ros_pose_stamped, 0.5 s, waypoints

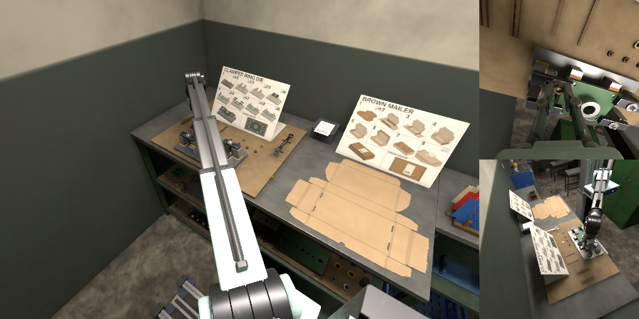R 698 -563 141, -1 -1 -100, -93 -35 1, 16. Base. Camera 2 103 792, 41 -59 -70, -83 -56 0
pose: {position: {x: 0.6984, y: -0.5635, z: 0.1414}, orientation: {x: 0.823, y: -0.568, z: -0.002, w: 0.005}}
gripper: {position: 0.0162}
base: {forward: 0.0000, left: 0.0000, turn_left: 0.000}

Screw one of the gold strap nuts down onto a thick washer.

pose: {position: {x: 0.7059, y: -0.5565, z: 0.1345}, orientation: {x: 0.863, y: -0.505, z: -0.001, w: 0.002}}
gripper: {position: 0.0083}
base: {forward: 0.0001, left: 0.0000, turn_left: 0.000}
